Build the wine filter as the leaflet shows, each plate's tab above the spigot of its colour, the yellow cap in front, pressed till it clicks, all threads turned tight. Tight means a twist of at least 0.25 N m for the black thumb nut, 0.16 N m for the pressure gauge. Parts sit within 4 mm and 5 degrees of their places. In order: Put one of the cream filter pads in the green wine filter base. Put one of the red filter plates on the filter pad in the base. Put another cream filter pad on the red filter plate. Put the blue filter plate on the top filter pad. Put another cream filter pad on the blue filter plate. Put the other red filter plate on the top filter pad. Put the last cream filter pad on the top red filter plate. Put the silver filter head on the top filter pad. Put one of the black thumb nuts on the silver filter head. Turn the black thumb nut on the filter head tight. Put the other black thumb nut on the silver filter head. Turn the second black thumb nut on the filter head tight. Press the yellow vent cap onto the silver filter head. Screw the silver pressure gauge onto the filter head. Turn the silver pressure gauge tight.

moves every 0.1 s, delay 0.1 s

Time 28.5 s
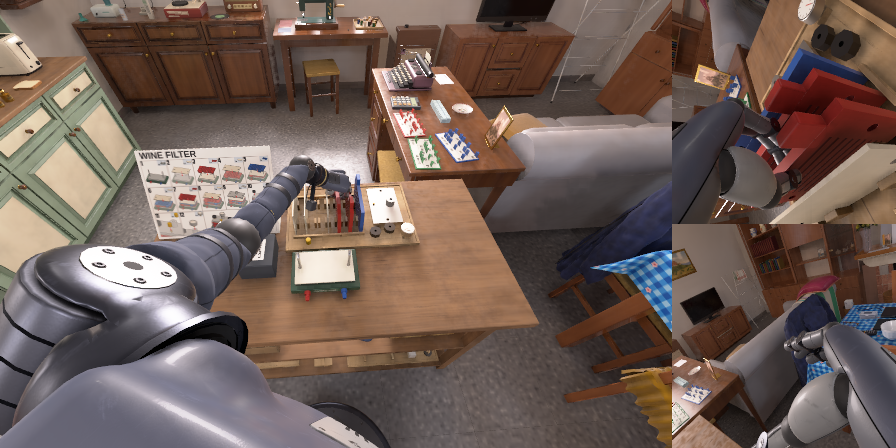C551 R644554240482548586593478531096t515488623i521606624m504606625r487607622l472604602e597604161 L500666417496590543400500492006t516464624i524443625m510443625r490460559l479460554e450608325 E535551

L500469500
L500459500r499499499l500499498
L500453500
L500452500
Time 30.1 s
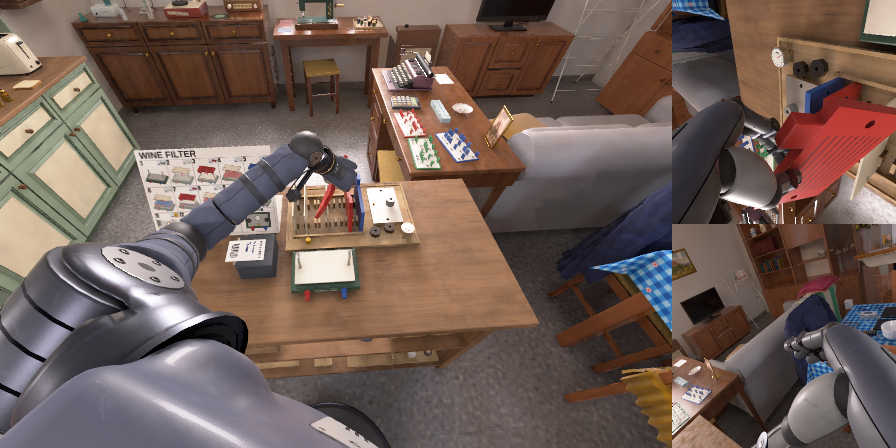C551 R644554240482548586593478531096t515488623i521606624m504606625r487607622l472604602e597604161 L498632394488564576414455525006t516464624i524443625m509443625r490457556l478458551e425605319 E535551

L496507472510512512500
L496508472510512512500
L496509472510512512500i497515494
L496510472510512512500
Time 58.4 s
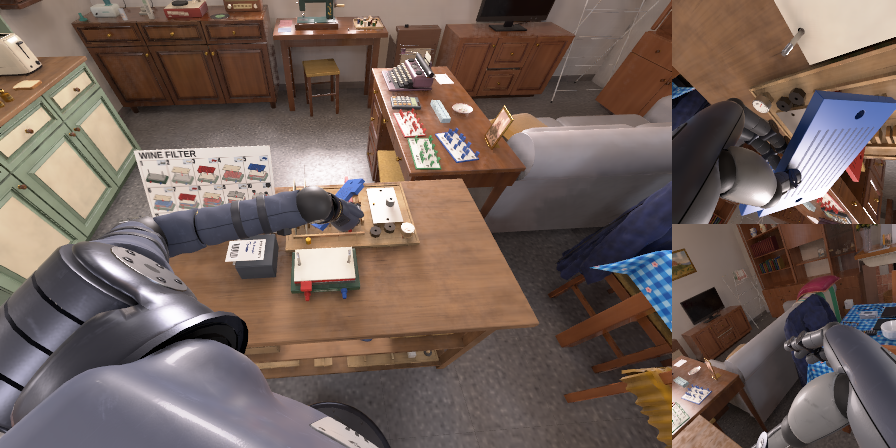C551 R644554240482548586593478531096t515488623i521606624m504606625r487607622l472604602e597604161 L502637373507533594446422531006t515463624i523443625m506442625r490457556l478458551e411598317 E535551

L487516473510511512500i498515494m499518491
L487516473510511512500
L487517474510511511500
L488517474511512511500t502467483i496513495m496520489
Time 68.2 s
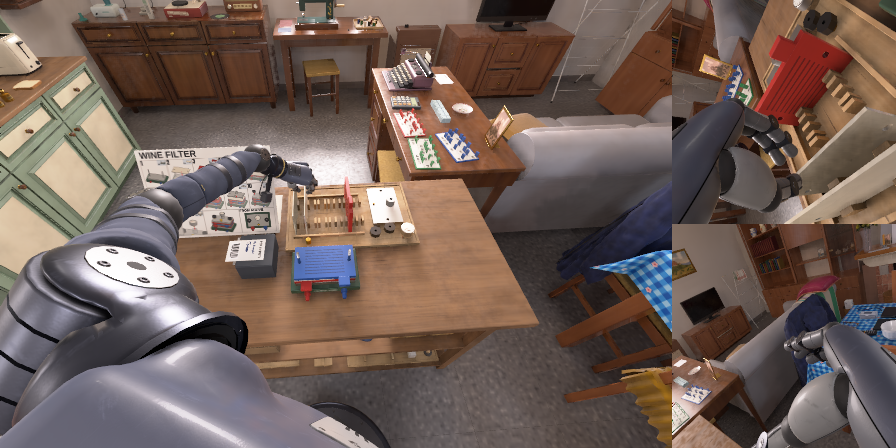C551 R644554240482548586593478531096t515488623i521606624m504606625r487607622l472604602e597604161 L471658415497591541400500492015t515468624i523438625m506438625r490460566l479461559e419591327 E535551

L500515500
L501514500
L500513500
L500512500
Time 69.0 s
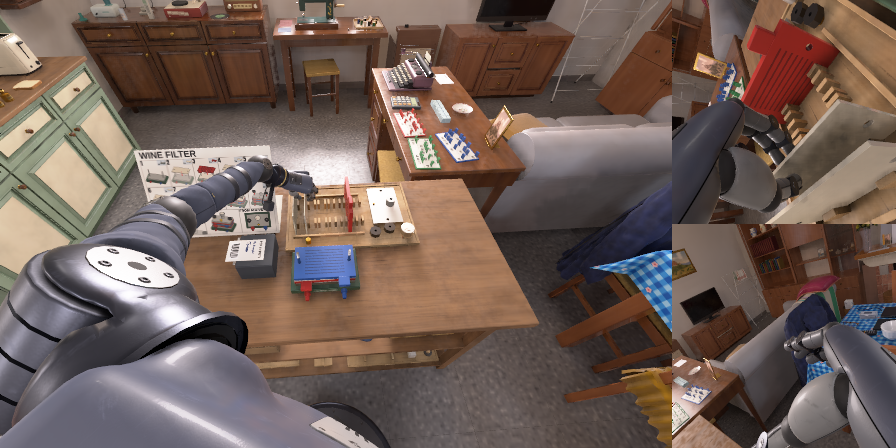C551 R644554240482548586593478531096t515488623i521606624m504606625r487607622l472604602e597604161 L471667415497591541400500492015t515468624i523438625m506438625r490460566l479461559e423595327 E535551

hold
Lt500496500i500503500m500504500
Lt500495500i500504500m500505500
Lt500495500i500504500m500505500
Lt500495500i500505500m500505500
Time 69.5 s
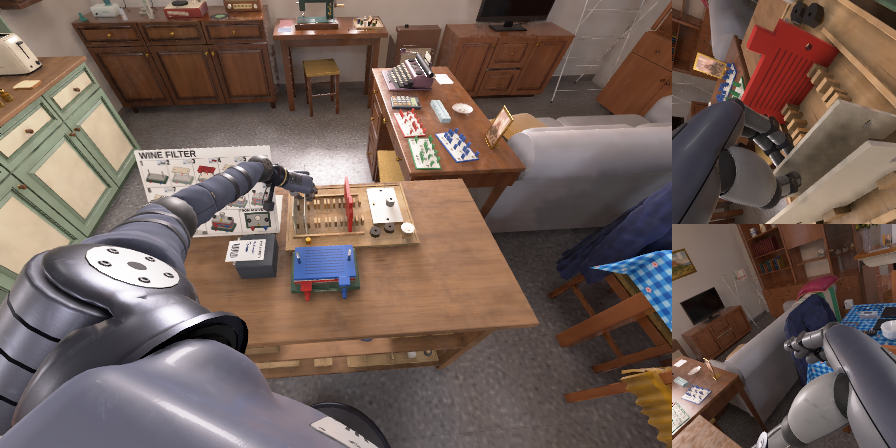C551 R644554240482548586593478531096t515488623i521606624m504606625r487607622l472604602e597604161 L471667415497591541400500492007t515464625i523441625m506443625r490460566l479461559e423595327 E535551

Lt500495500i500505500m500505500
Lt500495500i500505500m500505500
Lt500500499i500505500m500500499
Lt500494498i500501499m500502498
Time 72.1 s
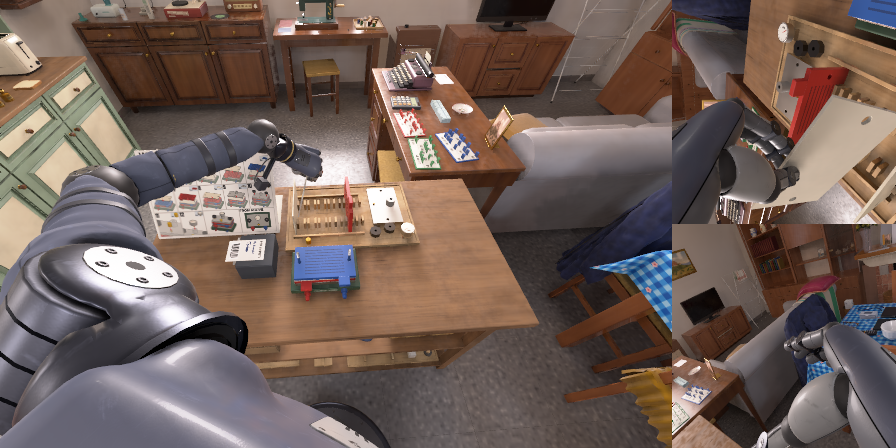C551 R644554240482548586593478531096t515488623i521606624m504606625r487607622l472604602e597604161 L479633403489577563405473517000t515460624i524445625m506446626r490458556l478458551e405576325 E535551

L510503474509512511500
L510504474509512511500
L509506473509512511500
L508506474509511511500
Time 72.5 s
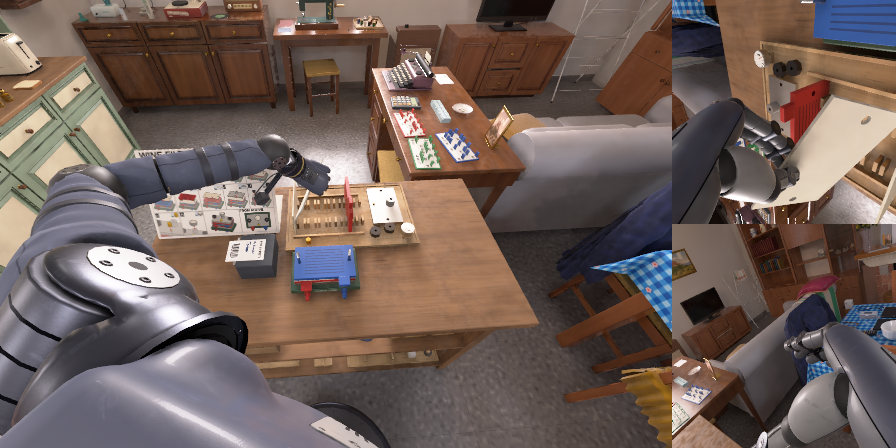C551 R644554240482548586593478531096t515488623i521606624m504606625r487607622l472604602e597604161 L483634393490566574415456528000t515460624i524445625m506446626r490458556l478458551e403575324 E535551

L508507473510511511500
L507508473510512511500
L506510473509512511500
L506510473509512511500
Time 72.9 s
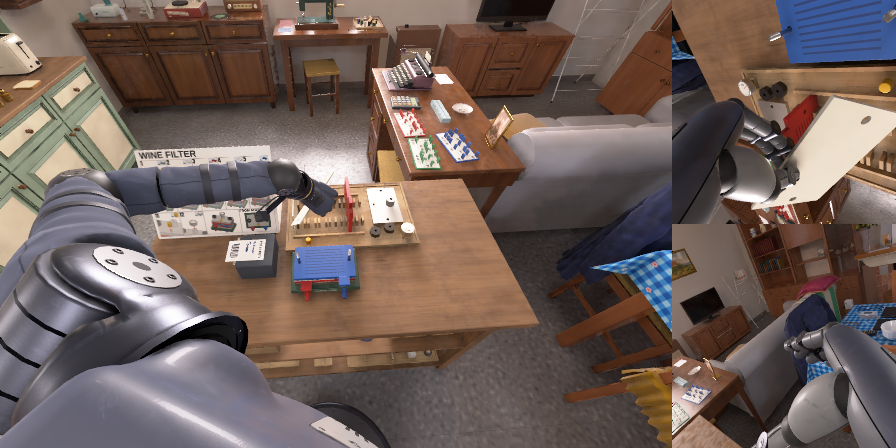C551 R644554240482548586593478531096t515488623i521606624m504606625r487607622l472604602e597604161 L486637381494553585429438534000t515460624i524445625m506446626r490458556l478458551e403577323 E535551

L506511472509512511500
L505511473510512511500
L503512473510512511500
L503513473509512511500
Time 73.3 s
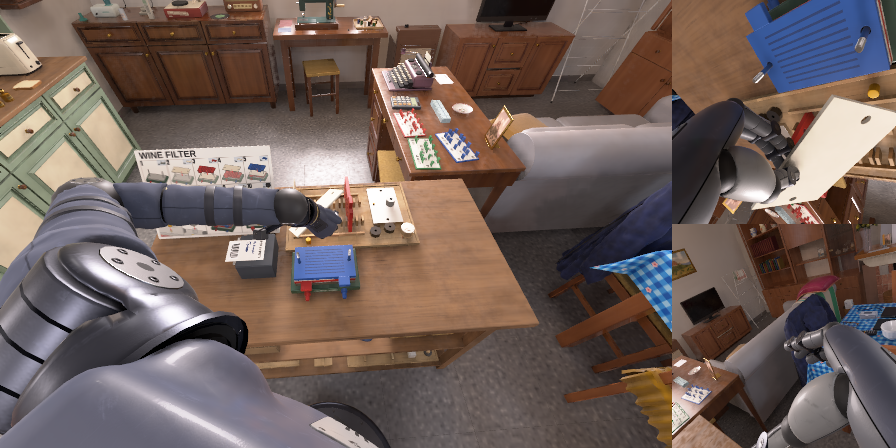C551 R644554240482548586593478531096t515488623i521606624m504606625r487607622l472604602e597604161 L489641370502540592447423535000t515460624i524445625m506446626r490458556l478458551e403581321 E535551

L503513474509512511500t501486495r500499500
L502514475510512511500
L501515475510511511500
L500516475509511511500
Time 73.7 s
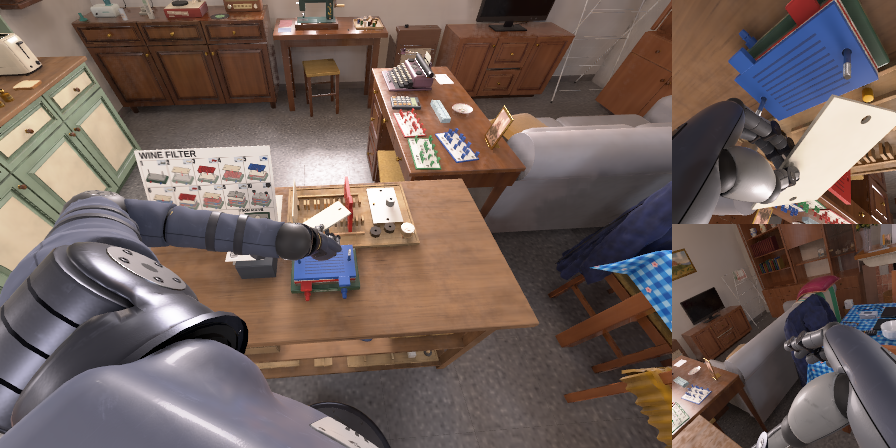C551 R644554240482548586593478531096t515488623i521606624m504606625r487607622l472604602e597604161 L490647359513528595466411531000t515460624i524445625m506447626r490457556l478458551e404587319 E535551

L500516477509512511500e504511496
L499517478510512511500
L499517481510511510500
L498518484508511510500
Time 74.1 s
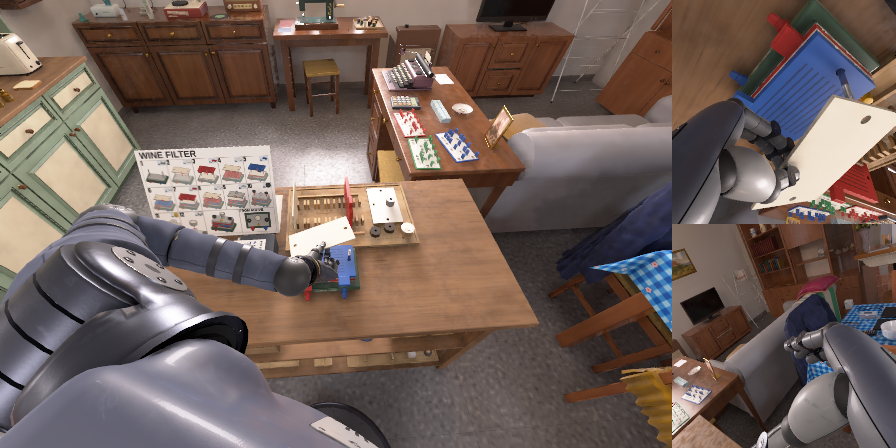C551 R644554240482548586593478531096t515488623i521606624m504606625r487607622l472604602e597604161 L491653350526518595486403522000t515460624i524445625m506447626r490457556l478458551e406592316 E535551

L499515489506509508500
L499511495505506505500
L499505498
L499502499500501501500
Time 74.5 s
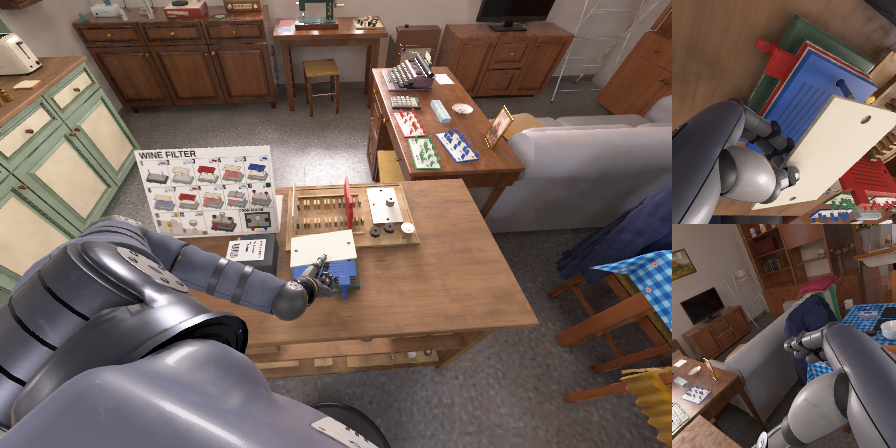C551 R644554240482548586593478531096t515488623i521606624m504606625r487607622l472604602e597604161 L491658346535512593498401514000t515460624i524445625m506447626r490457556l478458551e407595315 E535551

L500500500
hold
hold
L500501500500500502500
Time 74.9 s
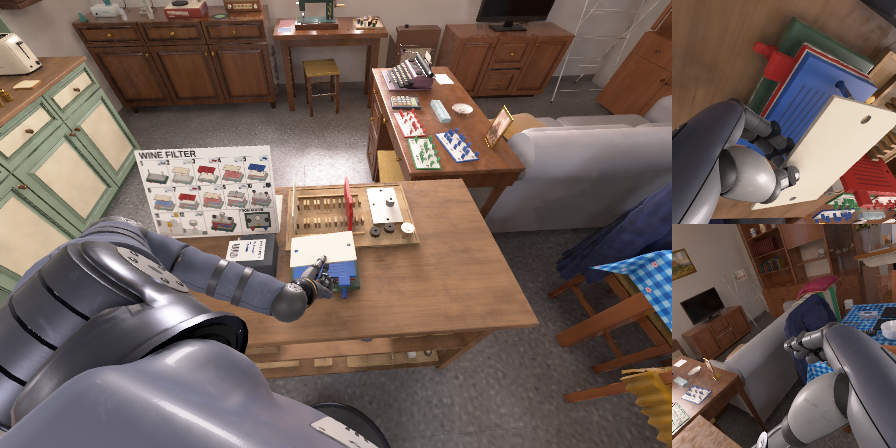C551 R644554240482548586593478531096t515488623i521606624m504606625r487607622l472604602e597604161 L491659346535513593498401515000t515460624i524445625m506447626r490457556l478458551e407595315 E535551

L500501500500501504500
L500501500500502504500
L500502500500502504500
L500504500500501504500
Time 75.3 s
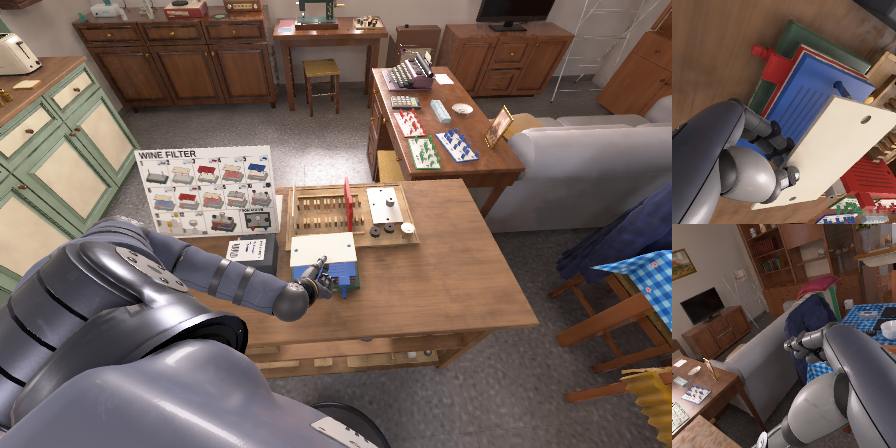C551 R644554240482548586593478531096t515488623i521606624m504606625r487607622l472604602e597604161 L491659346536515592503401515000t515460624i524445625m506447626r490457556l478458551e407595315 E535551

L500505500500501503500
L500506500
L500507500
L500508500
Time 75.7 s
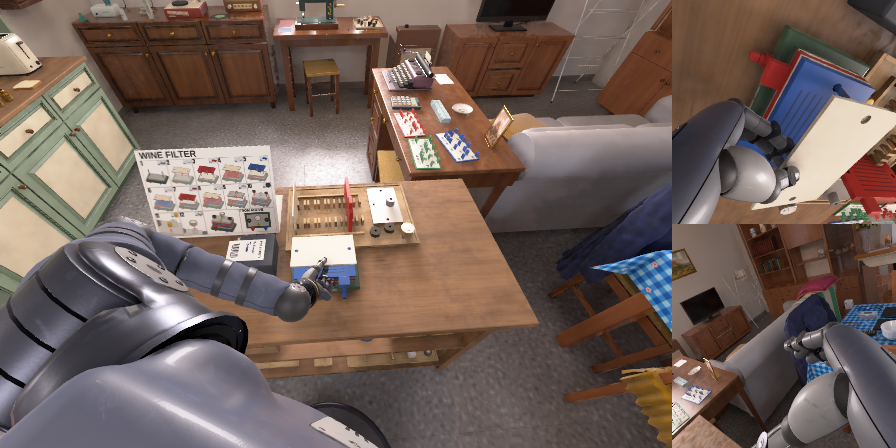C551 R644554240482548586593478531096t515488623i521606624m504606625r487607622l472604602e597604161 L491662346537516592507401515000t515460624i524445625m506447626r490457556l478458551e408596315 E535551

L500507500
hold
hold
hold
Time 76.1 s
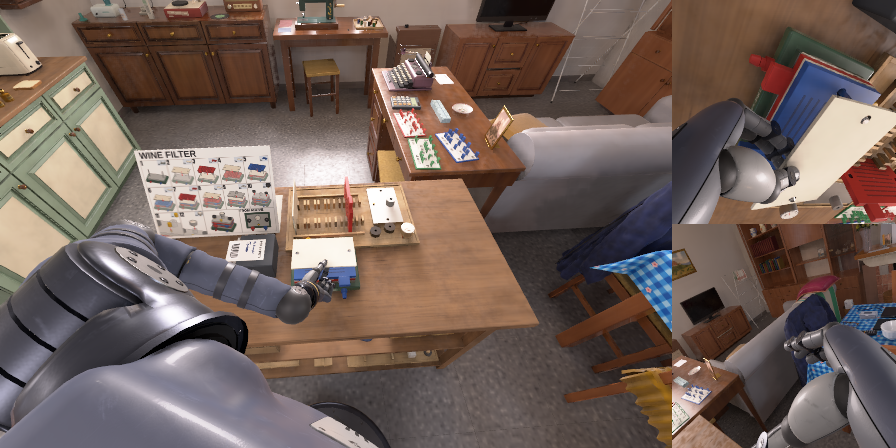C551 R644554240482548586593478531096t515488623i521606624m504606625r487607622l472604602e597604161 L491664346537516592507401515000t515460624i524445625m506447626r490457556l478458551e409597315 E535551

L500505500497500500500
L500509500495500500500
L500510500494500500500
L500509500494500499500
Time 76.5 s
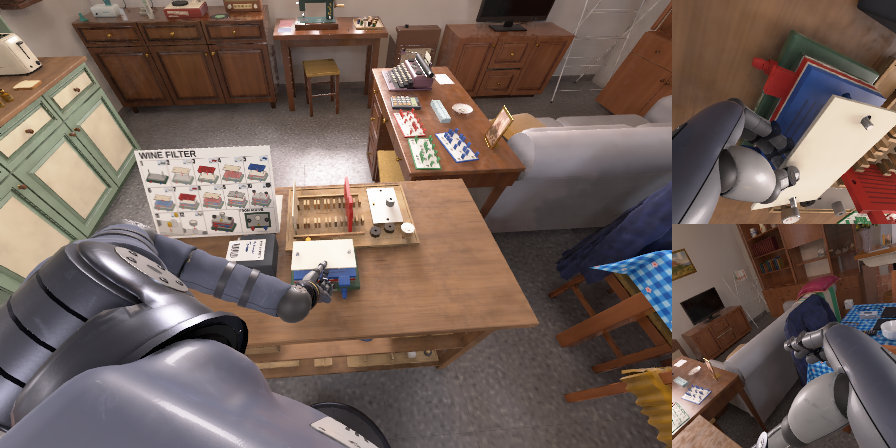C551 R644554240482548586593478531096t515488623i521606624m504606625r487607622l472604602e597604161 L491667346537520591507402519000t515460624i524445625m506447626r490457556l478458551e409597315 E535551

L500506500
L500502500499500500500
hold
L500500500
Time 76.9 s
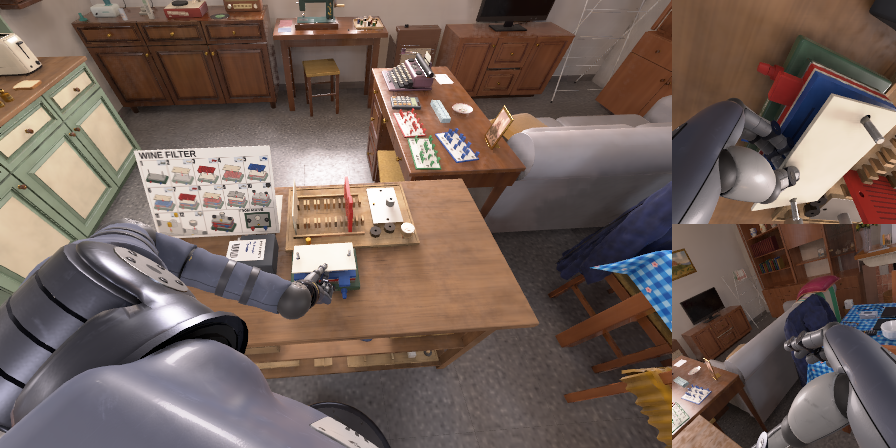C551 R644554240482548586593478531096t515488623i521606624m504606625r487607622l472604602e597604161 L491669346537524590506403523000t515460624i524445625m506447626r490457556l478458551e409597315 E535551

Lt500490497i499506498m499505497
Lt500497499i500502499m500502499
Lt500501500i500499500m500499500
Lt500502500i500497500m500498500
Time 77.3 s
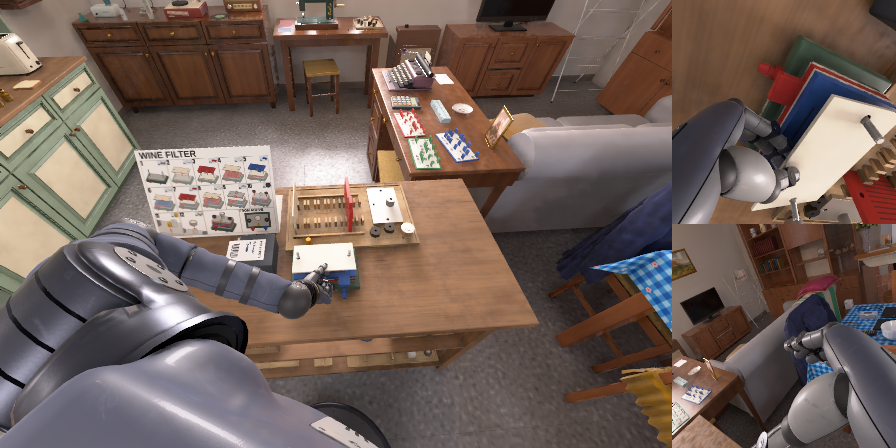C551 R644554240482548586593478531096t515488623i521606624m504606625r487607622l472604602e597604161 L491669346537524590506403523001t515461625i524445625m506446626r490457556l478458551e409597315 E535551

Lt500503500i500496500m500496500
Lt500504500i500496500m500496500
Lt500505500i500495500m500494500r500502503l500501504
Lr500501503l500501503
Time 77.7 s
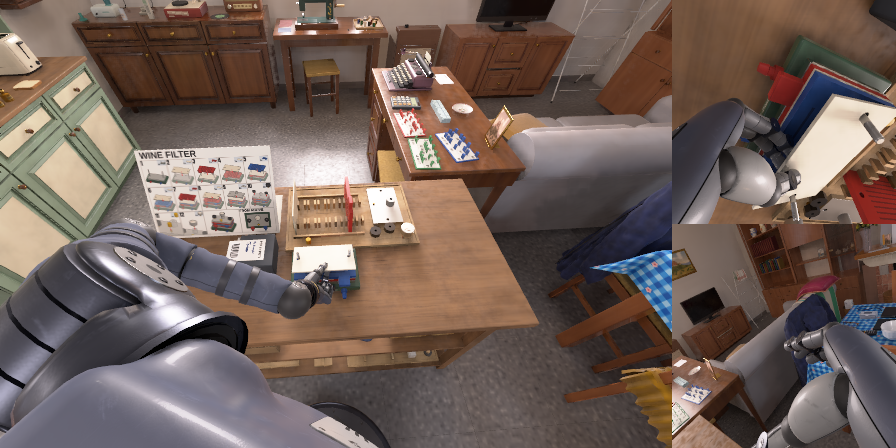C551 R644554240482548586593478531096t515488623i521606624m504606625r487607622l472604602e597604161 L491669346537524590506403523009t515465625i524441625m506442626r490457556l478458551e409597316 E535551

Lr500502507l501502506
Lr500500504l500500503
Lr500500504l500500503
Lr500500502l500500502
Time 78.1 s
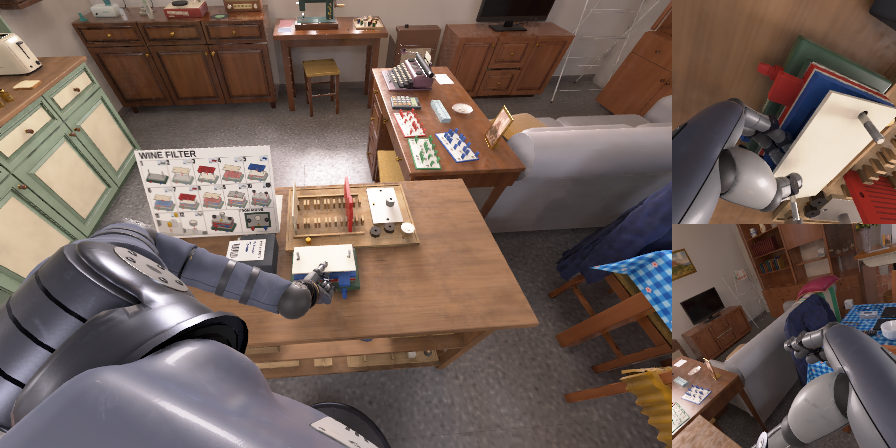C551 R644554240482548586593478531096t515488623i521606624m504606625r487607622l472604602e597604161 L491669346537524590506403523015t515468625i524438625m506438626r490459563l478460556e409597315 E535551

L499500498r500500502
L497501490
L496500483500499500500r500501501l501500501
L497492484497496497500r500501501
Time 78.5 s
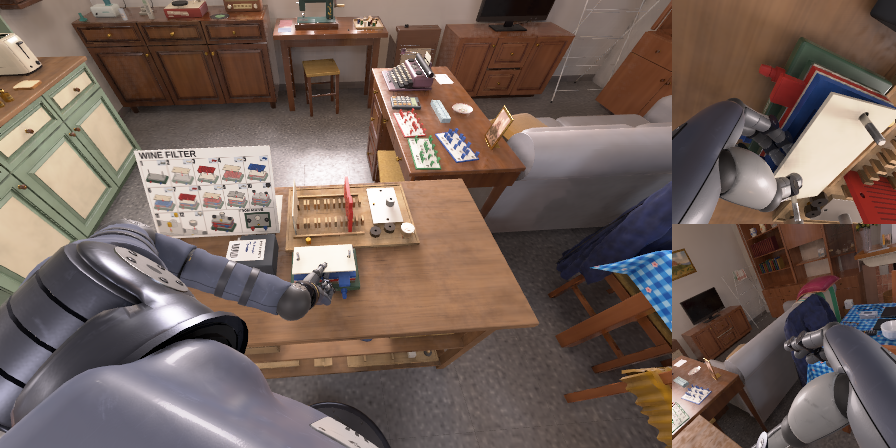C551 R644554240482548586593478531096t515488623i521606624m504606625r487607622l472604602e597604161 L490669343537524590506403524015t515468625i524438625m506438626r490459565l478460558e408597314 E535551

L499484490494492493500r500501501
L502480504493489490500i500501500l500501501
L504480515492487489500
L506482522492487489500
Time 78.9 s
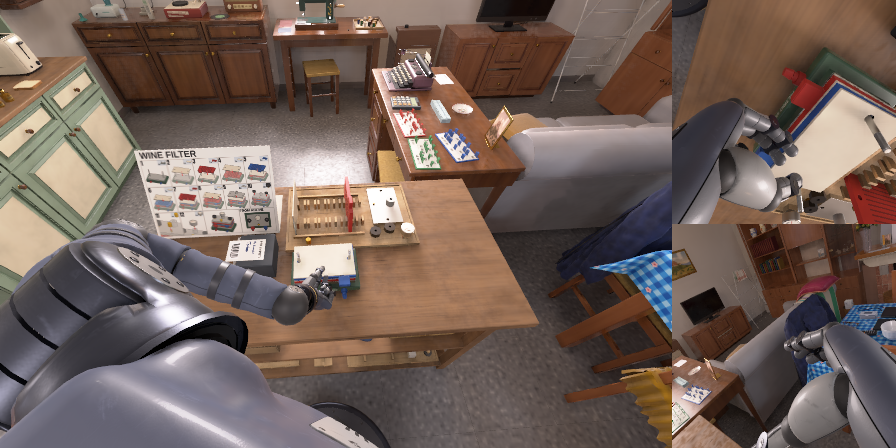C551 R644554240482548586593478531096t515488623i521606624m504606625r487607622l472604602e597604161 L490663342528528592492405531015t515468625i524438625m506438626r490460566l479461559e406594316 E535551

L508484524491487489500
L508486527491487489500
L508487528492487489500
L508488529492487489500
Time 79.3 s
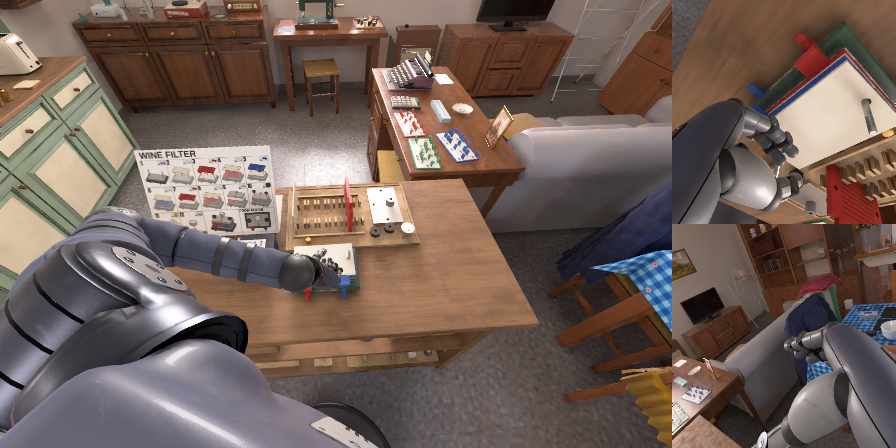C551 R644554240482548586593478531096t515488623i521606624m504606625r487607622l472604602e597604161 L492656352515537592470413540014t515468625i524438625m506438626r490460566l479461560e407590319 E535551

L508489530491487489500
L508490531491487489500
L508491531491487489500
L509492531492488488500
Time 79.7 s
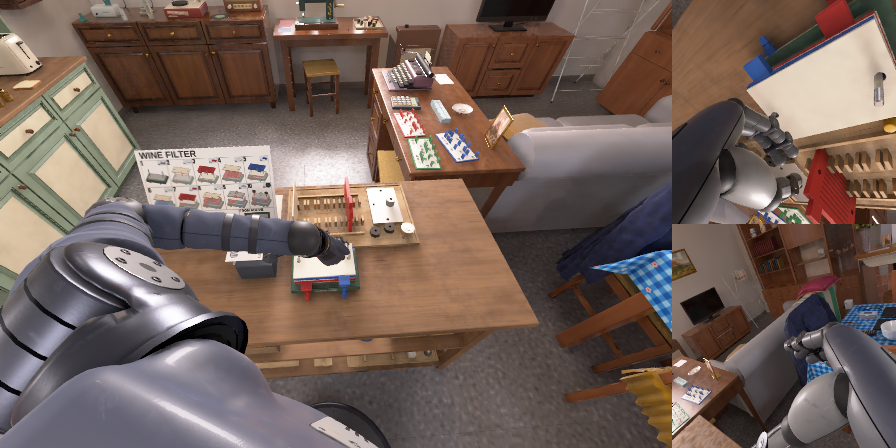C551 R644554240482548586593478531096t515488623i521606624m504606625r487607622l472604602e597604161 L495652365505547588449425542014t515468625i524439625m506438626r490460566l479461560e409589322 E535551

L509492532492488488500
L509493532491487489500
L509495532491487489500
L509496532492487489500
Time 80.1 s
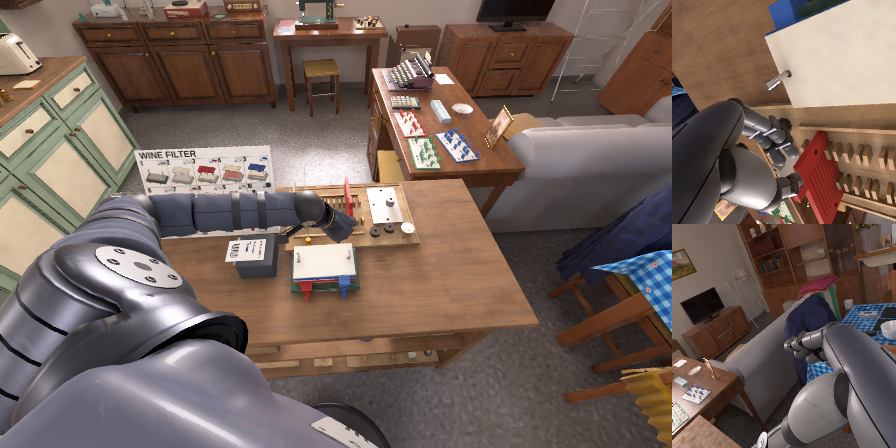C551 R644554240482548586593478531096t515488623i521606624m504606625r487607622l472604602e597604161 L499650378497557582430441539014t515468625i524439625m506438626r490460566l479461560e414589325 E535551

L509496532492487489500
L508497532491487489500
L508498532491487489500
L509499532492487489500
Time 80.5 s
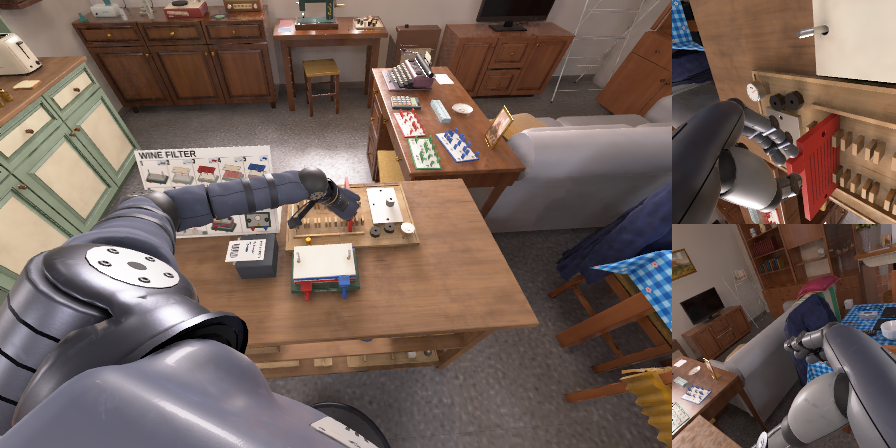C551 R644554240482548586593478531096t515488623i521606624m504606625r487607622l472604602e597604161 L502649392492568573415458530014t515468625i524439625m506438626r490460566l479461560e420591328 E535551

L508500531492488489500
L508501530492488489500
L508502530492487489500
L508505528492487489500
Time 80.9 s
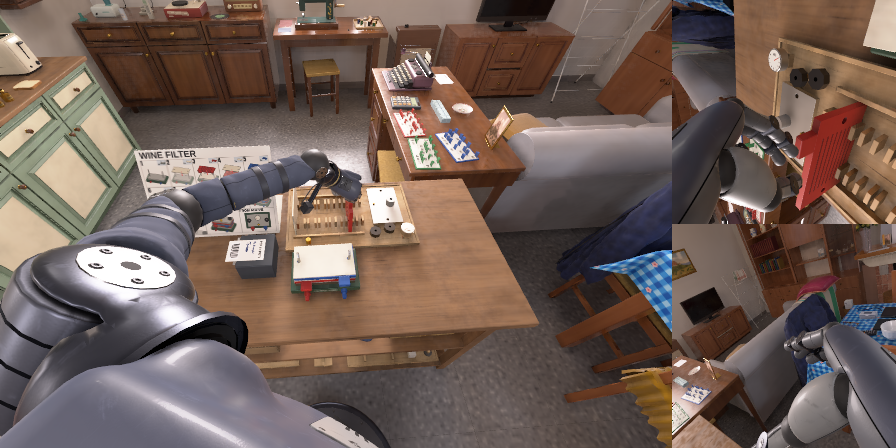C551 R644554240482548586593478531096t515488623i521606624m504606625r487607622l472604602e597604161 L506649404491578562405476517014t515468625i524439625m506438626r490460566l479461560e430594331 E535551

L507508527492487489500
L506511525492487489500
L505513521492488489500
L503514514494490492500
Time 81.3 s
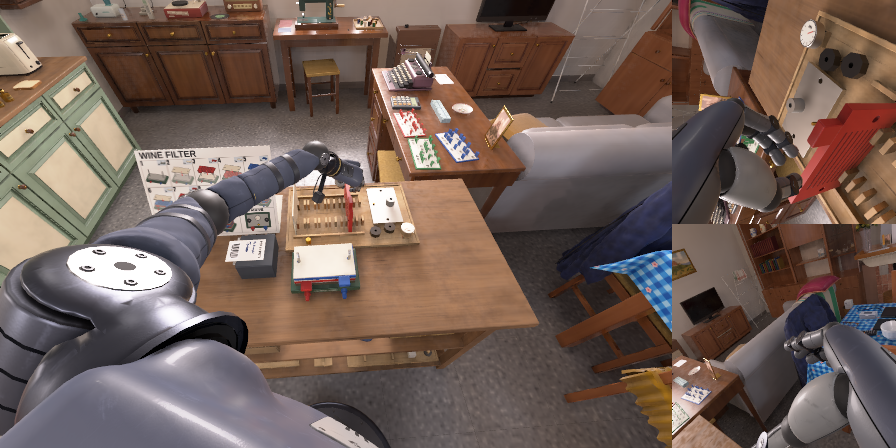C551 R644554240483548586593478531096t515488623i521606624m504606625r487607622l472604602e597604161 L509654415494586550400493500014t515468625i524439625m506438626r490460566l479461560e441596333 E535551

L501513507496493494500
L500507502
hold
L500500500
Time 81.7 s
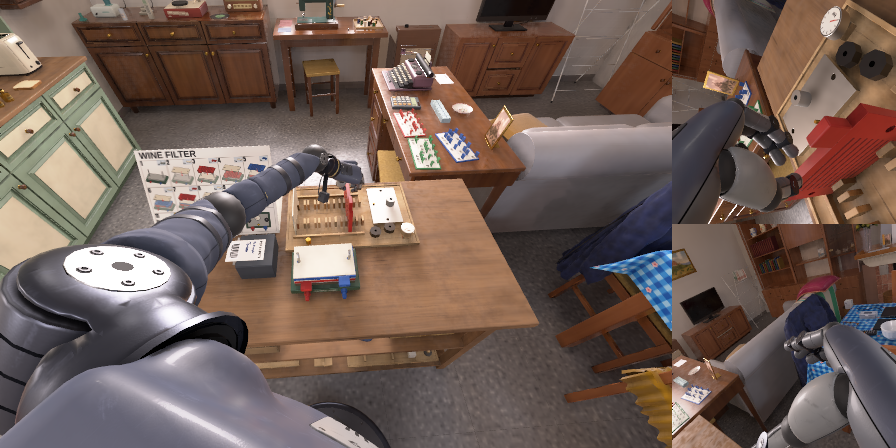C551 R644554240482548586593478531096t515488623i521606624m504606625r487607622l472604602e597604161 L509658418497589545400500492014t515468625i524439625m506438626r490460566l479461560e444598333 E535551

hold
hold
L500505500
L499511500
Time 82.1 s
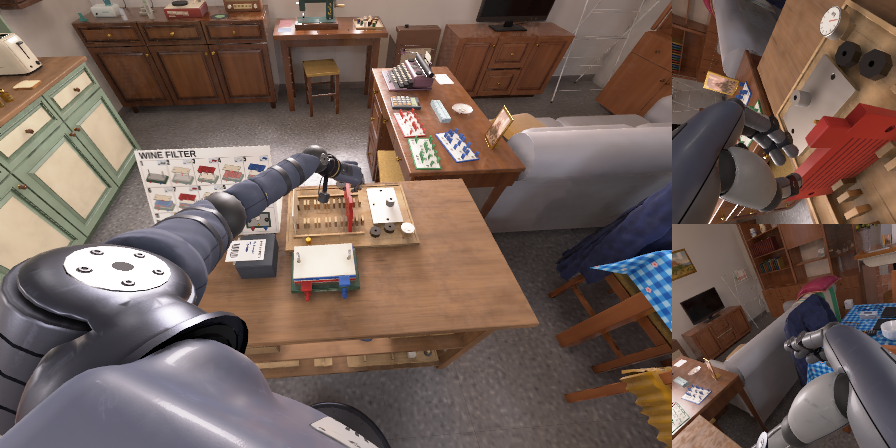C551 R644554240482548586593478531096t515488623i521606624m504606625r487607622l472604602e597604161 L509658418497589545400500492014t515468625i524439625m506438626r490460566l479461560e445598333 E535551

L499514500
L500514500
L501514499
L500512499
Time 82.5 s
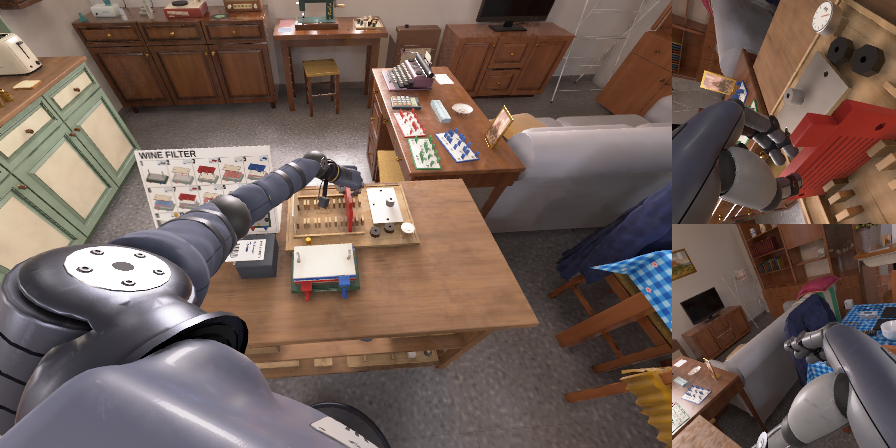C551 R644554240482548586593478531096t515488623i521606624m504606625r487607622l472604602e597604161 L509664418497589545400500493014t515468625i524438625m506438626r490460566l479461560e448600332 E535551

L500507500
hold
hold
hold
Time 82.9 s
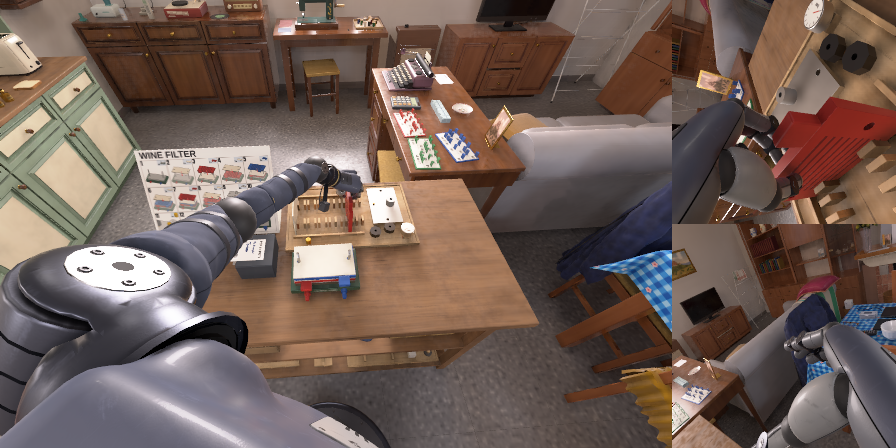C551 R644554240482548586593478531096t515488623i521606624m504606625r487607622l472604602e597604161 L509667418497589545400500492014t515468625i524438625m506438626r490460566l479461560e449600332 E535551

hold
Lt500495500i500504500m500505500
Li500505500
Lt500494500i500505500m500506500
Lt500494498i499503499m500504498
Lt502480492i498509496m499509495r500500498l500499498
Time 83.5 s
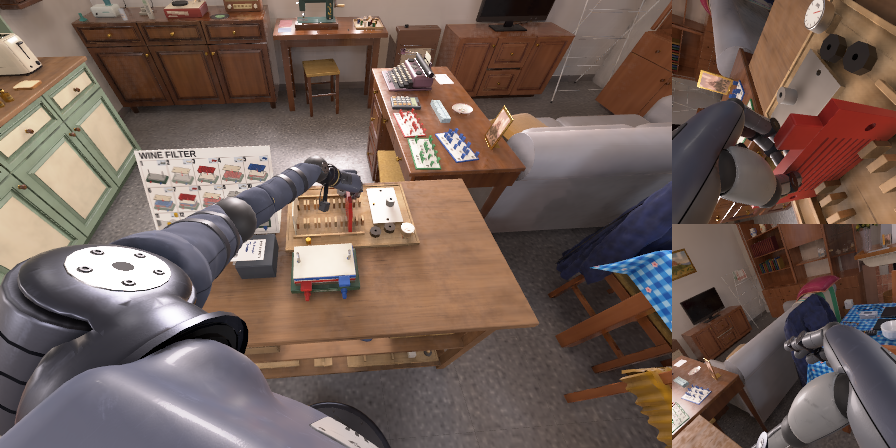C551 R644554240482548586593478531096t515488623i521606624m504606625r487607622l472604602e597604161 L509667418497589545400500492009t515466625i524442626m506442626r490460566l479461560e449600332 E535551

Lt504467484i497515493m499515491r500500497l501500497
Lt505464481i497517492m499517490l501499497
Lt504465482r500500497l501499497
Li496517493m498517491r500500497
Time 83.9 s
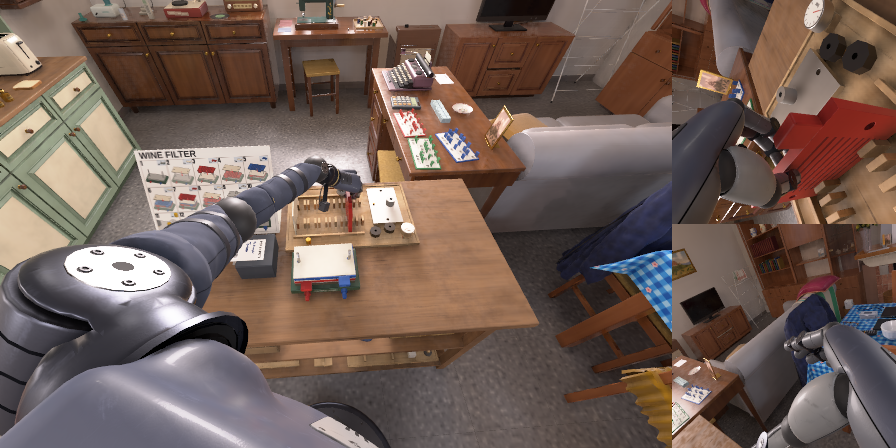C551 R644554240482548586593478531096t515488623i521606624m504606625r487607622l472604602e597604161 L509667418497589545400500492006t516463624i525442625m508442625r490460563l479461557e449600332 E535551

Ll500500498
Lr500500497l500500498
L499498500
L499489500r500499497l500499498
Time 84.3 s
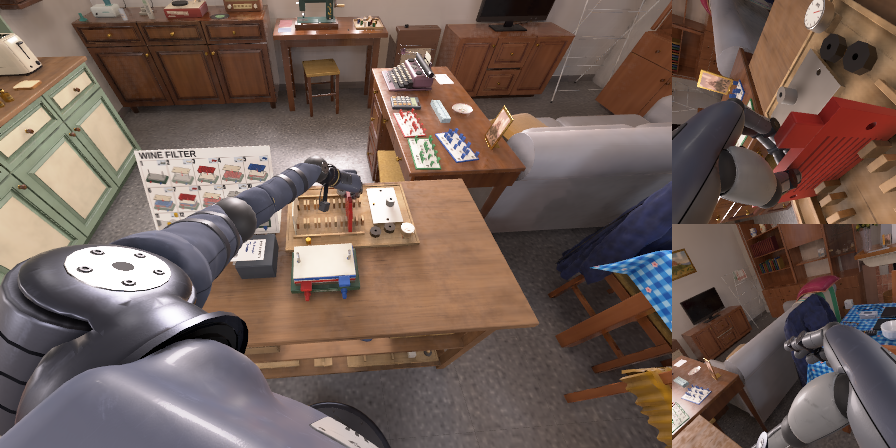C551 R644554240482548586593478531096t515488623i521606624m504606625r487607622l472604602e597604161 L509667418497589545400500492006t516463624i524442625m510443625r490460559l479460554e449600332 E535551

L500477500
L500465500
L500457499t504466482r499499499l500499498
L500455498502502502500e480483507
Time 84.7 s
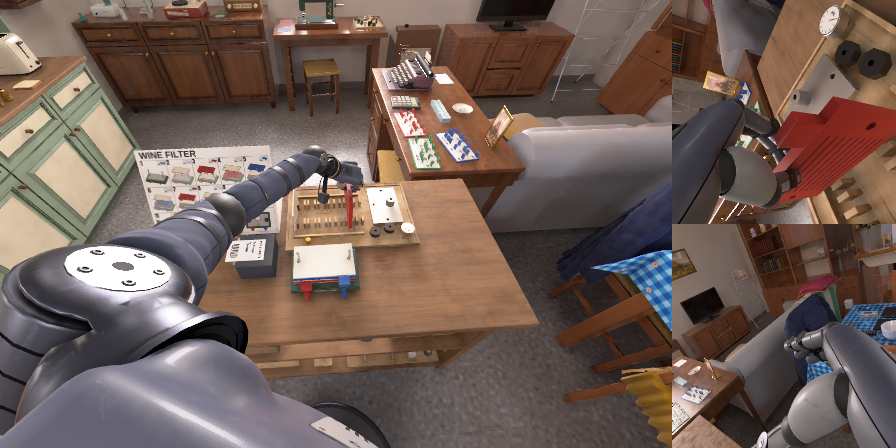C551 R644554240482548586593478531096t515488623i521606624m504606625r487607622l472604602e597604161 L509654418497589545400500492006t516463624i524442625m510443625r490459557l479459552e442597333 E535551

L500459496504505505500
L498469491506508508500m495518490r500499499
L497478486508510510500
L495486482509511512500
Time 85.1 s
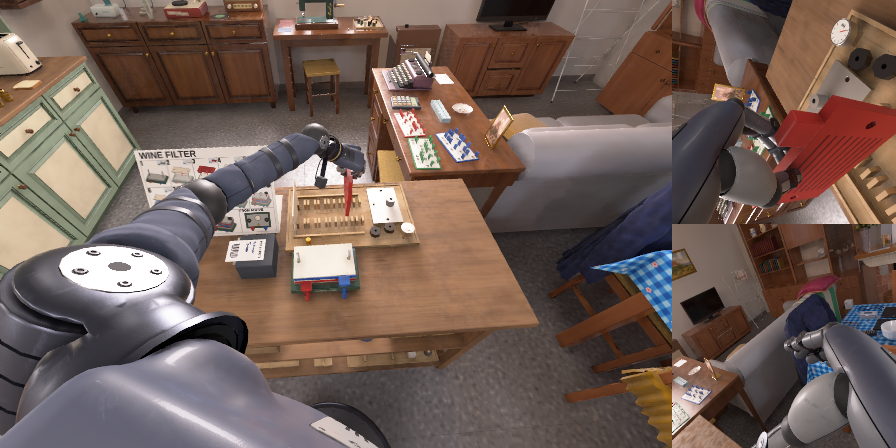C551 R644554240482548586593478531096t515488623i521606624m504606625r487607622l472604602e597604161 L508640414493584553401490503006t517463624i524442625m510443625r490458556l478458551e434591334 E535551

L494490479510512512500
L494494477510512512500
L494496476509512512500
L493498475509511512500
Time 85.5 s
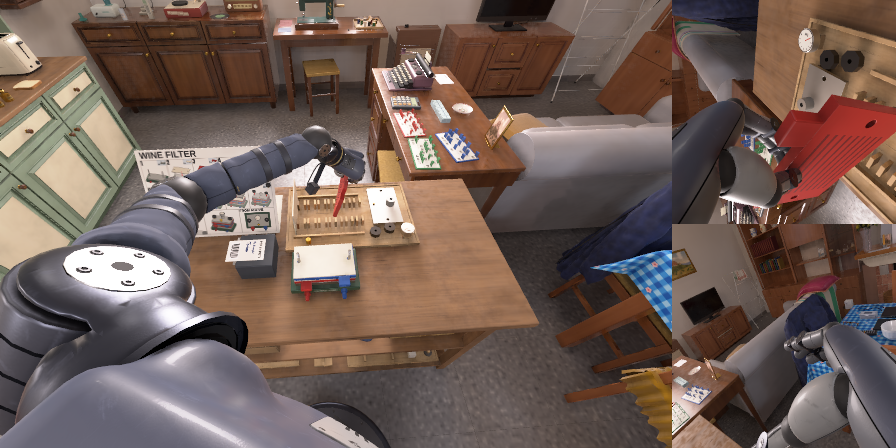C551 R644554240482548586593478531096t515488623i521606624m504606625r487607622l472604602e597604161 L506636406489574567406471517006t517463624i524442625m510443625r490458556l478458551e427588333 E535551

L493499475510511511500
L493501473510512511500
L493501473509512512500
L492503473509511512500
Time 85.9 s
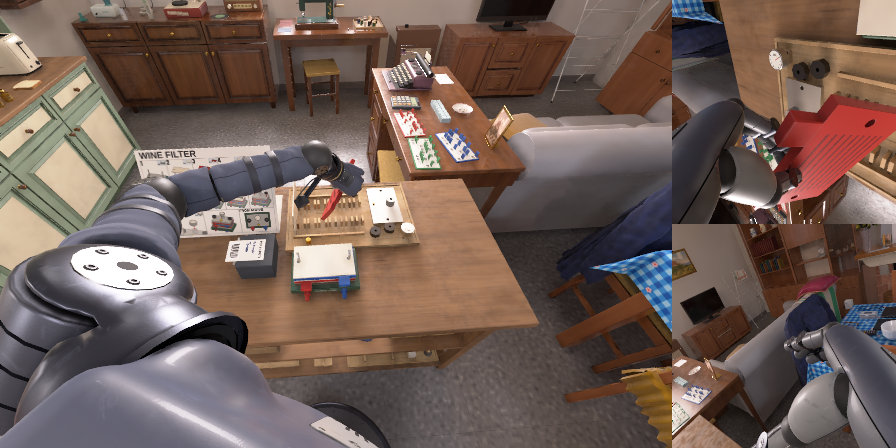C551 R644554240482548586593478531096t515488623i521606624m504606625r487607622l472604602e597604161 L503636395490561578416452526006t517463624i524442625m510443625r490458556l478458551e419586330 E535551

L492503473510511512500
L492505472510511512500
L492505473510511511500
L492507472510512512500
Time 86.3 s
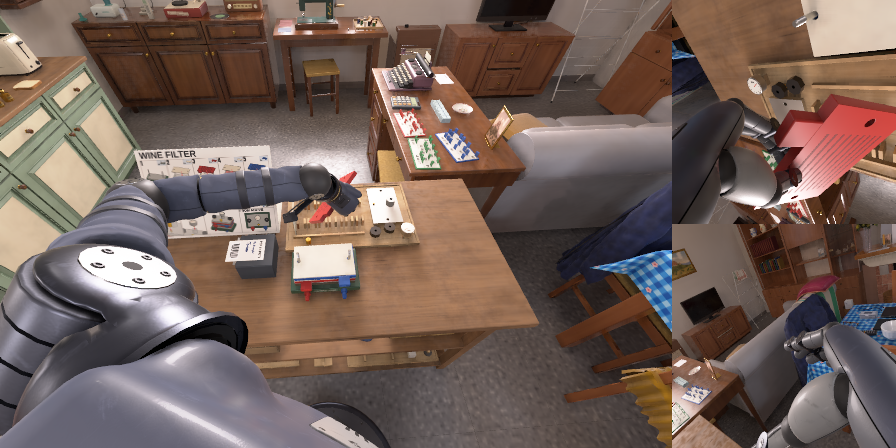C551 R644554240482548586593478531096t515488623i521606624m504606625r487607622l472604602e597604161 L500638384494548588431435531006t517463624i524442625m510443625r490458556l478458551e414585327 E535551

L492508472510512512500
L492508472510511512500
L492509472510511511500
L492509473510511511500
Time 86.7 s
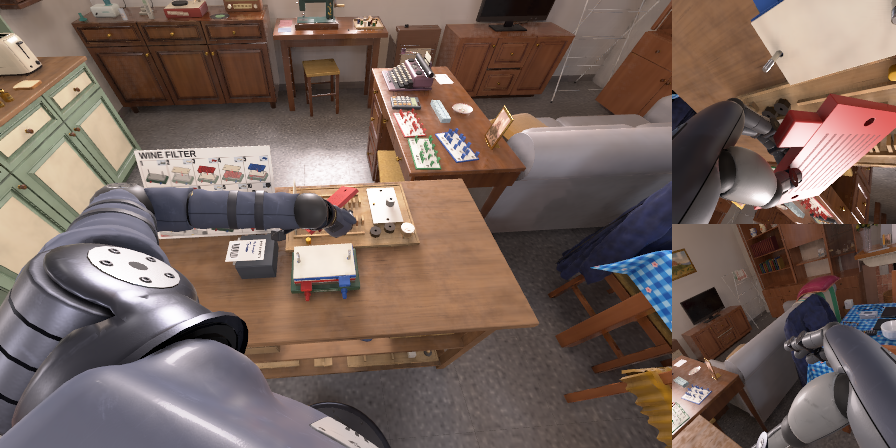C551 R644554240482548586593478531096t515488623i521606624m504606625r487607622l472604602e597604161 L497641372503534594449420530006t517463624i524442625m510443625r490458556l478458551e410585324 E535551

L492510473510511512500i497516493m495519489r500499500
L492511473510511512500
L492512474510511512500
L492513475510511512500m497518490
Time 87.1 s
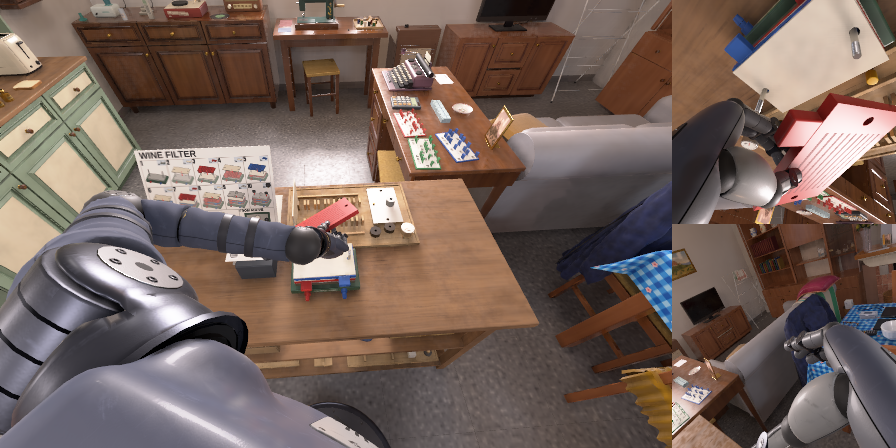C551 R644554240482548586593478531096t515488623i521606624m504606625r487607622l472604602e597604161 L494645361514521597468408525006t517463624i525442625m507443625r490457556l478458551e408587322 E535551

L493514475510512512500
L493516475511512511500
L493517477511511511500
L493518481510510511500
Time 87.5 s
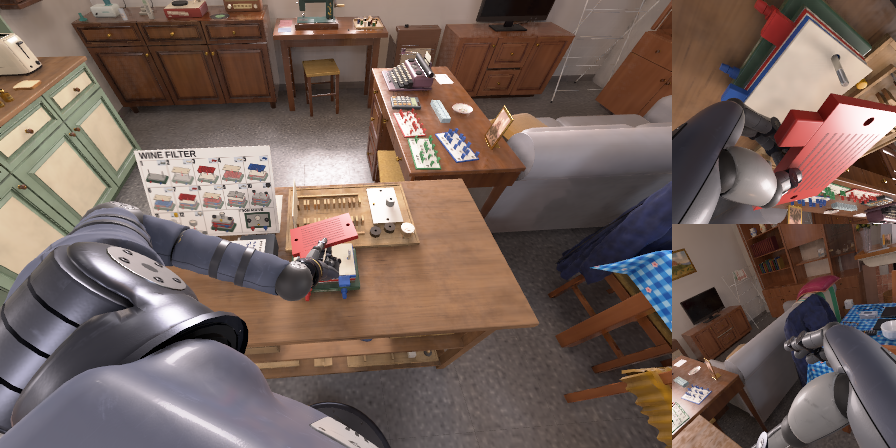C551 R644554240482548586593478531096t515488623i521606624m504606625r487607622l472604602e597604161 L491651351528510595488402514006t517463624i525442625m508443625r490457556l478458551e407591318 E535551

L495518485509510511500
L496517490508508509500
L498512494506506505500
L499506497
